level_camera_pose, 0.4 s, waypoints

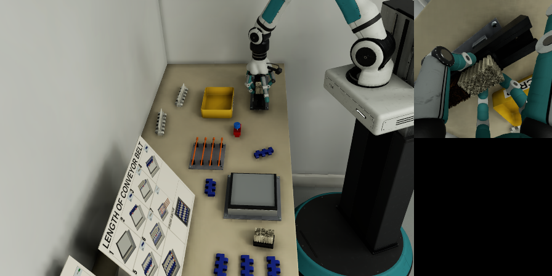R 160 984 1554, 0 100 -1, -99 0 11, 44, tips 0 -30 146, 111 -36 131, 18 24 147, -18 24 147, -111 -36 131. Base. Camera 1056, -4 62 78, 100 6 0
R540746639500600499401500511044t500500500i500500500m500500500r500500500l500500500 B500500500

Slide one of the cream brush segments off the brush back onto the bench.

R540746639500600500401500511020t500513496i499500501m493489496r507490496l501501501
